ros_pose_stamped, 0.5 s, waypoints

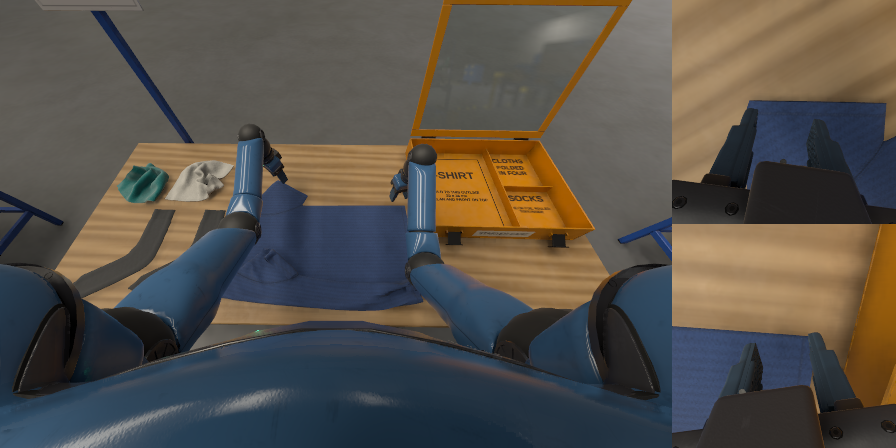R 612 -238 64, 14 3 -99, 26 -97 0, 44. L 710 228 65, 17 -15 -98, -66 -75 0, 47. Base. Head 0 60. Camera 97 0 746, 50 0 -87, 0 -100 0
right_pose: {position: {x: 0.6124, y: -0.2378, z: 0.0644}, orientation: {x: -0.989, y: -0.129, z: -0.070, w: 0.007}}
right_gripper: {position: 0.0439}
left_pose: {position: {x: 0.7096, y: 0.2280, z: 0.0648}, orientation: {x: 0.930, y: -0.349, z: 0.104, w: 0.039}}
left_gripper: {position: 0.0467}
base: {forward: 0.0000, left: 0.0000, turn_left: 0.000}
head: {pan: 0.001, tilt: 1.048}

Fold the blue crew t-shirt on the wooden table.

right_pose: {position: {x: 0.6005, y: -0.2394, z: 0.0562}, orientation: {x: -0.961, y: -0.275, z: -0.034, w: 0.010}}
right_gripper: {position: 0.0440}
left_pose: {position: {x: 0.7105, y: 0.2421, z: 0.0533}, orientation: {x: 0.893, y: -0.445, z: 0.059, w: 0.028}}
left_gripper: {position: 0.0427}
head: {pan: 0.003, tilt: 1.046}
